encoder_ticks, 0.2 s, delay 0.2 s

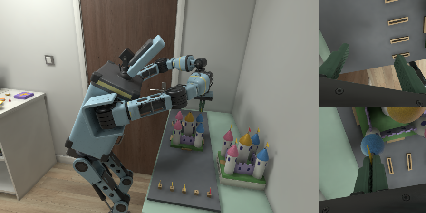R joints 128 -8 -90 48 101 -98 -22, 565 62 1073, 0 -1 -100, -98 19 -1, 2. L joints 137 39 -99 75 -74 100 1, 577 286 1115, 0 -1 -100, -58 -82 0, 74. Torso joints 426. Base. Camera 258 -1063 1570, 4 92 -40, 100 -2 5
3506,1952,1019,2590,3198,936,1795,2,3610,2494,922,2901,1202,3180,2055,74,426,0,0,2048

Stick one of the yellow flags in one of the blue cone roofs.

3505,1951,1019,2587,3199,934,1797,19,3610,2494,922,2902,1202,3180,2055,74,426,0,0,2048
